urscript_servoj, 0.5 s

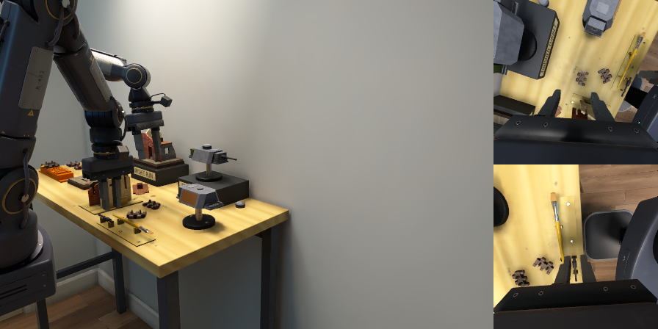R joints -26 17 -4 128 -25 46 -49, 314 -125 74, -1 -1 -100, -100 -1 1, 18. L joints -23 41 13 79 -22 67 -33, 492 -30 162, 5 -13 -99, -97 -26 -1, 57. Torso joints 466. Base. Camera -90 -959 389, 71 66 -24, 68 -73 1
servoj([-0.4579, 0.2935, -0.0654, 2.2393, -0.4296, 0.8072, -0.8527]) # right
rq_move(214) # right
servoj([-0.4056, 0.7097, 0.2194, 1.3807, -0.3790, 1.1710, -0.5752]) # left
rq_move(124) # left
set_torso([0.466])
set_base([0.000, 0.000, 0.0000])

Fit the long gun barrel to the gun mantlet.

servoj([-0.5243, 0.4016, -0.0344, 2.1930, -0.4243, 0.7709, -0.7456]) # right
servoj([-0.1408, 0.4622, 0.1901, 1.6504, -0.2812, 0.9753, -0.6694]) # left
set_base([0.000, 0.000, -0.0001])
